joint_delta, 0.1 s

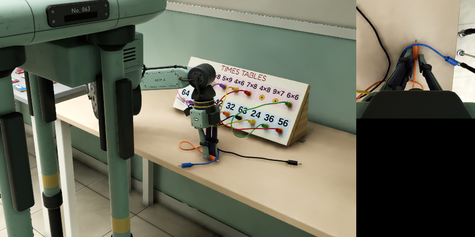R joints -62 76 86 140 -87 -93 19, 530 -88 24, -2 -19 -98, -99 12 0, 13. Torso joints 614. Base. Camera -420 -721 636, 71 57 -40, 64 -77 3

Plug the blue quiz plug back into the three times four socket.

R535500497495505501466487 B500500500
